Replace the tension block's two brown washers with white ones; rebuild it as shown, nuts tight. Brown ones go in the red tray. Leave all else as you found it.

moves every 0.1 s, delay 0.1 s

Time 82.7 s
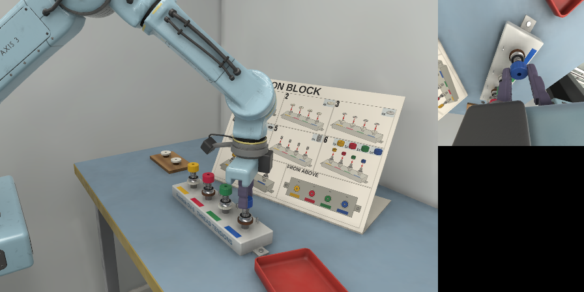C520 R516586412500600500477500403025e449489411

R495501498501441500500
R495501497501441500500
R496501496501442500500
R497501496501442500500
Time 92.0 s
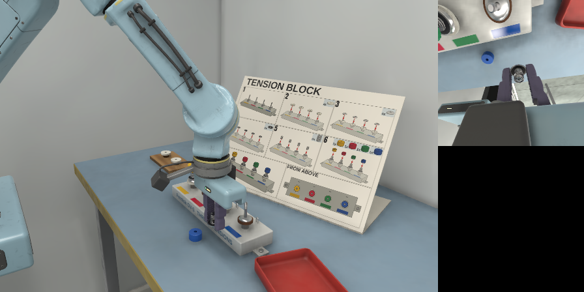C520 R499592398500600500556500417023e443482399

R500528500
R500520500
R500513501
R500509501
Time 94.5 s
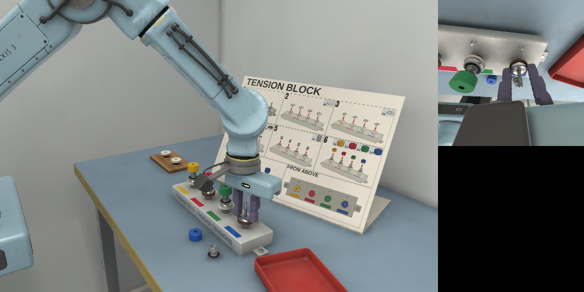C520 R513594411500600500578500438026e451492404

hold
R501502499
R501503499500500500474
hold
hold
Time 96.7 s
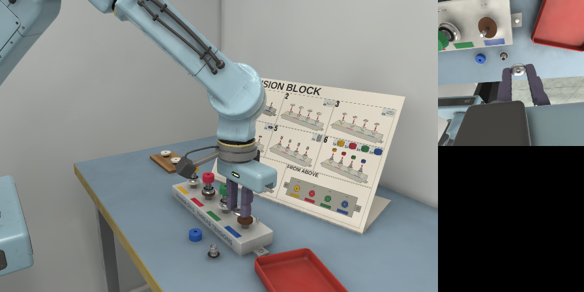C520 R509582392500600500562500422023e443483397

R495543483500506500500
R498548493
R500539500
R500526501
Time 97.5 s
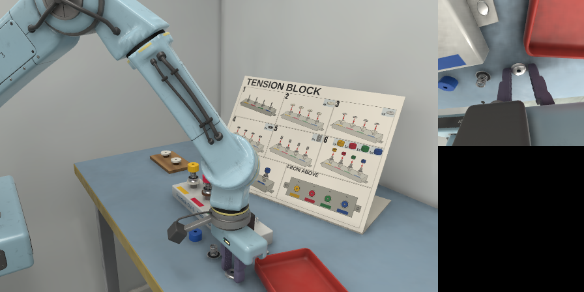C520 R507607386500600500555500416031e453496391

hold
hold
hold
R499492502500499500506
R499483503
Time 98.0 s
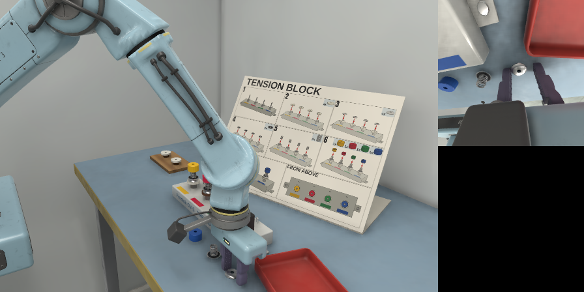C520 R507607386500600500555500416035e453496392

R499473506500498500500
R499469512500494500500
R498474527500486500500
R499485540500480500500
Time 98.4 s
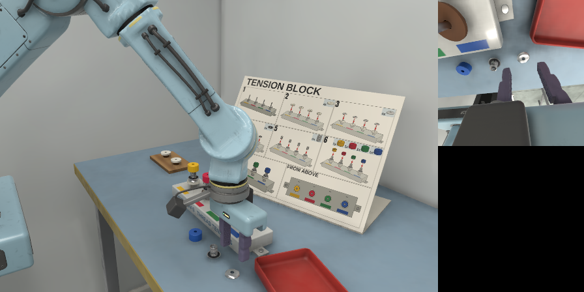C520 R507595390501600500561499421041e448489394

R506494546501481501500
R513499542500487501500
R515505531500493500500
R512508519
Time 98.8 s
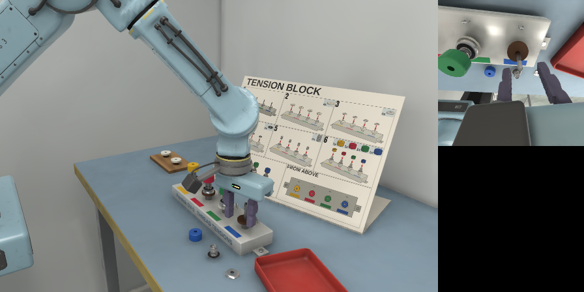C520 R510593409500600500578500438041e448488402

R508508507
R506506500500501500460
R503504497
hold
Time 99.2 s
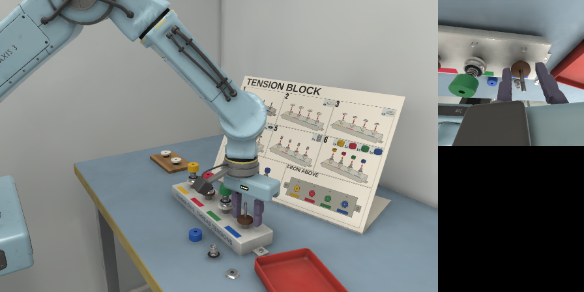C520 R513596412500600500578500438033e451492404

hold
hold
hold
hold
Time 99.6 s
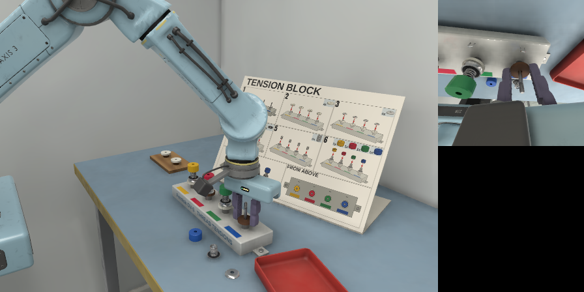C520 R513596411500600500578500438028e452492404

hold
R500493500
R500485500
R500480500
R500479500
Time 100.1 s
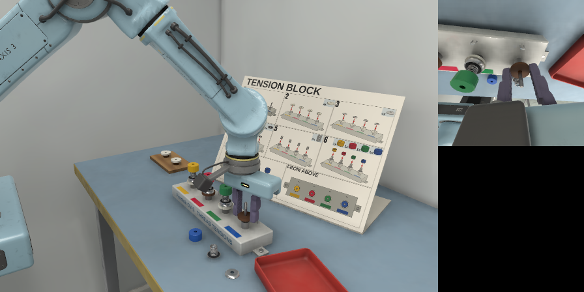C520 R513593411500600500578500438028e450491404

R500478500
R500478499
R504479495500501500500
R509483489500503500500
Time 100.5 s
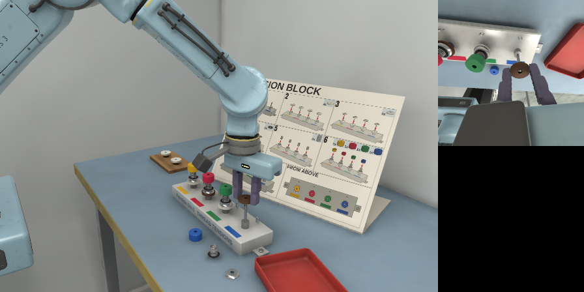C520 R513583411500600500578500438028e447486404

R519492476500507500500
R528499464500510500500
R535503456500513500500
R536505454500513500500
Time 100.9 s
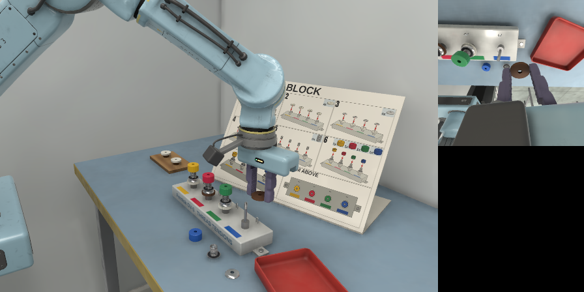C520 R521579401500600500572500430028e449489400

R533515457500512500500
R528526463500511500500
R518535477500507499500
R508538489500503499500
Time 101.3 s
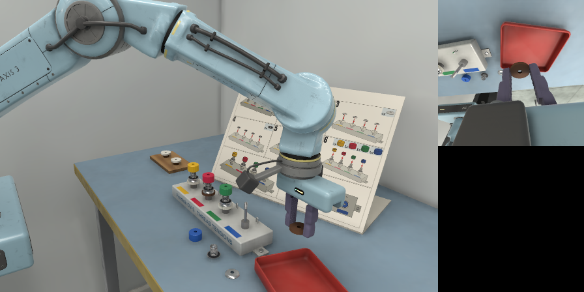C520 R535585383499600500558501418028e460506392

R503530496
R501517499
R499507501
hold
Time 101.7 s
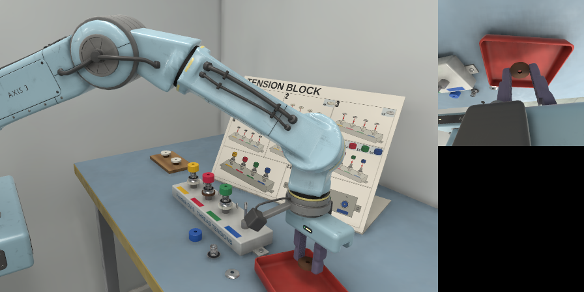C520 R538597380500600500555500417028e464514390

hold
hold
hold
R501505501
R501510502
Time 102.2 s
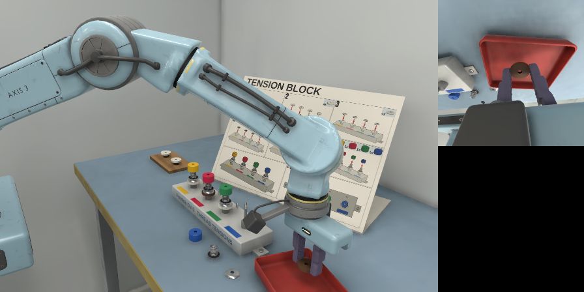C520 R537598380500600500556500417028e464514390

R500514502
R500515501
R500513501
R500509500500500500510
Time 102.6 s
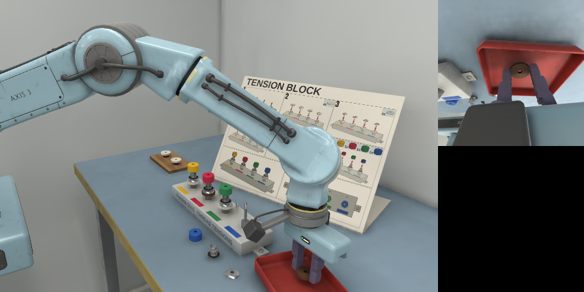C520 R538603381500600500556500417028e465517390

R500503500500500500506
hold
hold
hold
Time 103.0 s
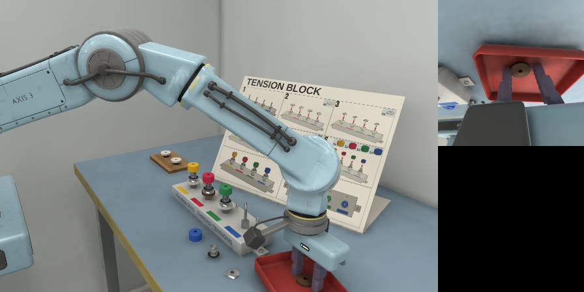C520 R538605381500600500556500417035e465518390

hold
R499491501
R499479501
R500462501
R499451502
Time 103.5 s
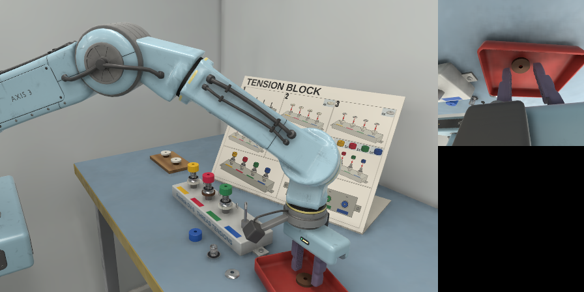C520 R537601381500600500556500417035e464516391

R494452511
R488465522500499500506
R480481537
R473493549500498500500
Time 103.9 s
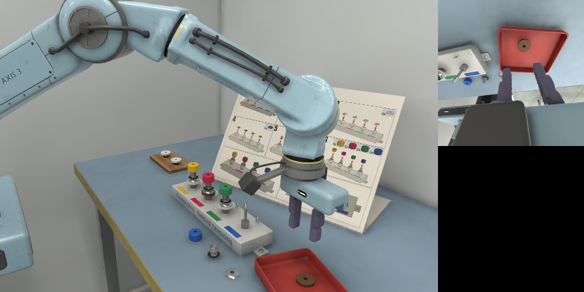C520 R535582386500600500556500417037e459503394

R469499556500497500500
R469500555
R469500556500498501500
R469499556500497501500
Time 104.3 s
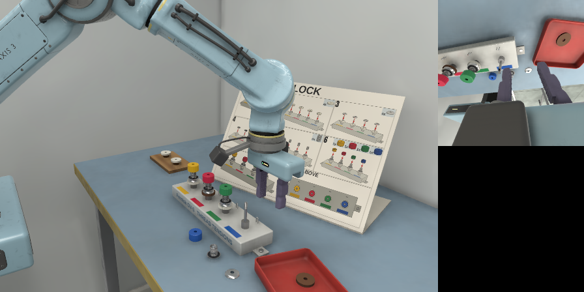C520 R522581409501600500558500419041e450491405

R469500556500497500500
R469500556500497500500
R469500556
R469500556500498500500
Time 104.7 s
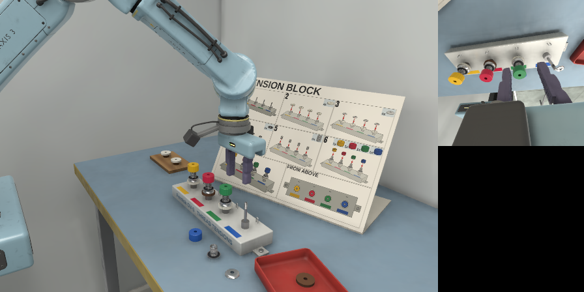C520 R508581433500600500562500421041e443483418

R469499555500497500500
R469500556500497500500
R470500555500498500500
R469500555500498501500
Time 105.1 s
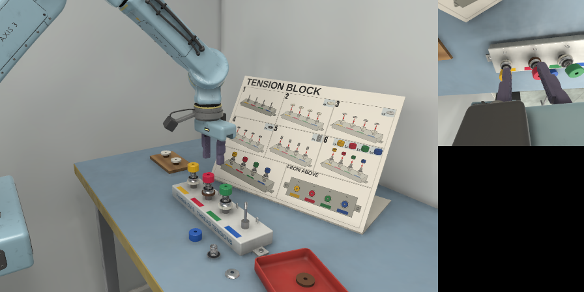C520 R494581457501600500565500424041e436480430

R469500555500498501500
R469500556500497500500
R469500556500497500500
R470501555500498500500
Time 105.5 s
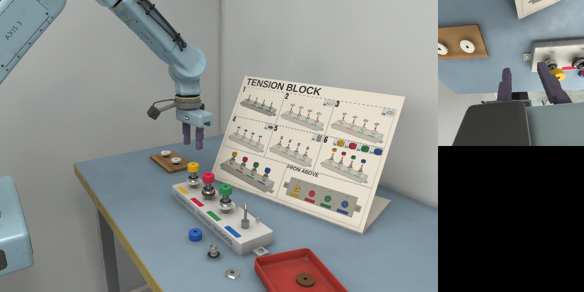C520 R480581481500600500567500426041e429480443

R473507549500498500500
R478515540500498500500
R487528524
R494536511
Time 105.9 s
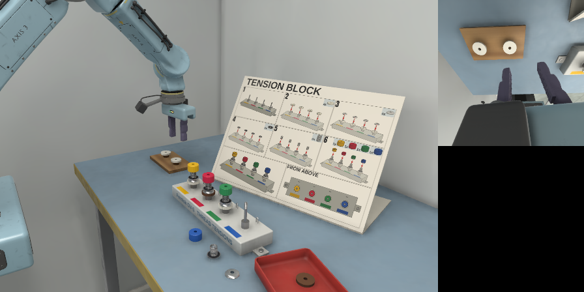C520 R469584502500600500569500428041e425483455

R499530502
R499518500
R499508500
R500503500
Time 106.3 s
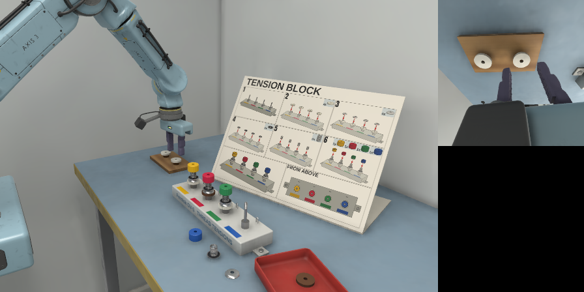C520 R467596505500600500569500428041e428490460

hold
hold
hold
R500504500
R500509500
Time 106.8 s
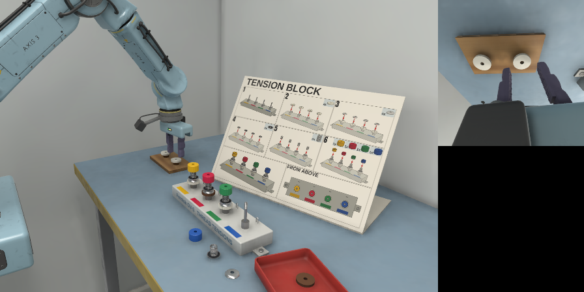C520 R467597505500600500569500428041e428490460

R501512500
R501511499
R502507498
R503503497
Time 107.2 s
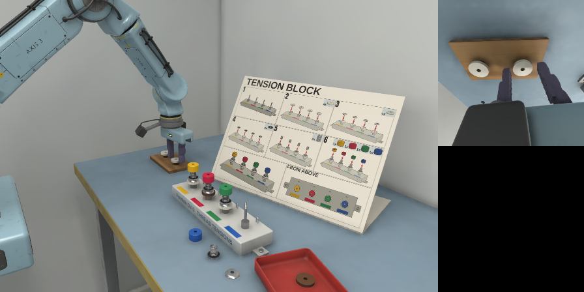C520 R467601505500600500569500428041e430493462

R502501498
hold
R500500500500500500460
hold
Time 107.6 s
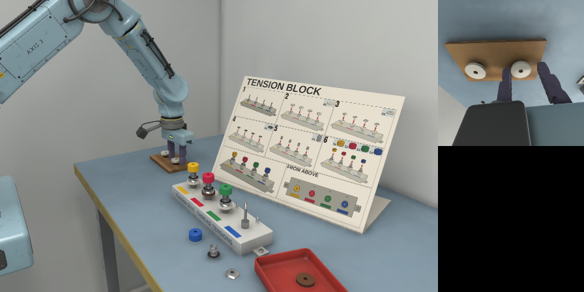C520 R468602504500600500569500428041e430493461

hold
hold
hold
hold
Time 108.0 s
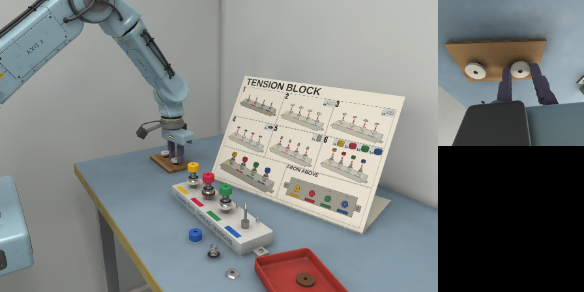C520 R468602504500600500569500428030e430493461

hold
hold
R500491500
R500480499500499500500
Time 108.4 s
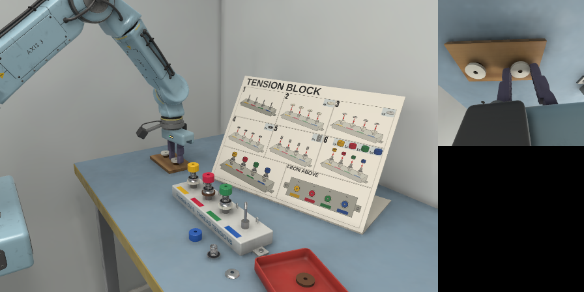C520 R468601504500600500569500428029e430493461

R503465494500498500500
R506456487500498500500
R512460474500497500500
R518471462500497501500
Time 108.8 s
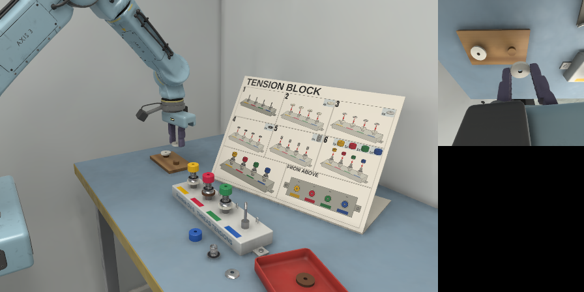C520 R470586500501600500571500430029e427485455

R523485453500498501500
R524495450500498500500
R524500449
R525500449500499500500
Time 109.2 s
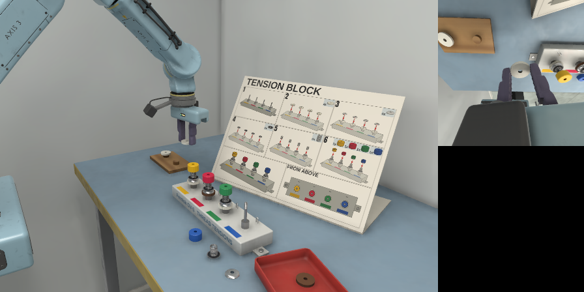C520 R480580480500600500574500433029e429479442

R524499449500498500500
R524500449
R524500449500499500500
R524500449500499500500
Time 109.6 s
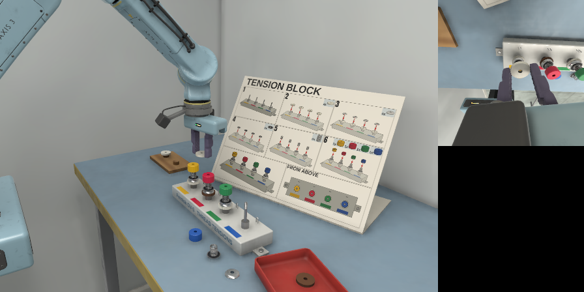C520 R491580458500600500575500434029e434478430

R524500448500498500500
R525500449
R524500449500499500500
R524501449500498500500
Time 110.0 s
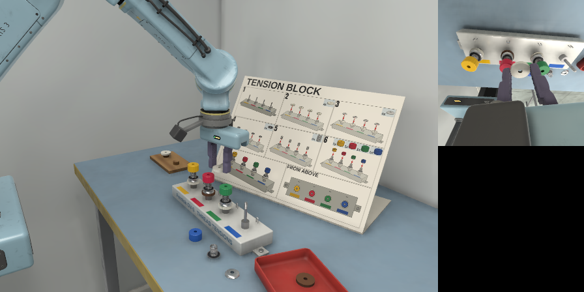C520 R502580436500600500577500436029e439480419

R524501451
R522501454500499499500
R516503466
R510506479
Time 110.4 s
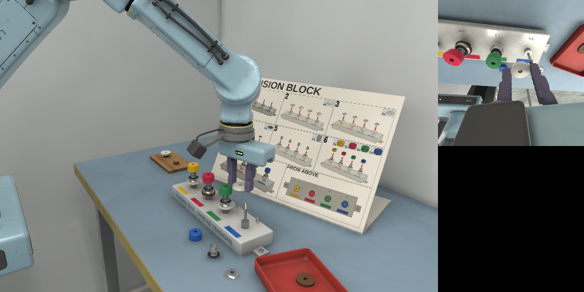C520 R511580415500600500578500437029e444483407

R504510491499499500500
R501511497
R500507500500500500500
hold
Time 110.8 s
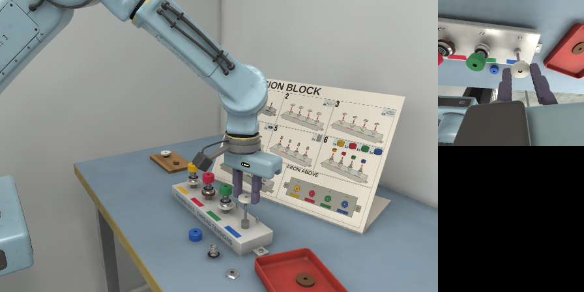C520 R513584411500600500579500438029e447486405

hold
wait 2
R500502500
R500504501
R500505501
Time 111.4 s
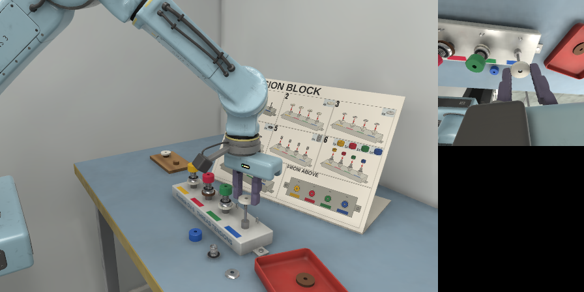C520 R513585411500600500578500438029e447487405

R500505500
hold
hold
hold
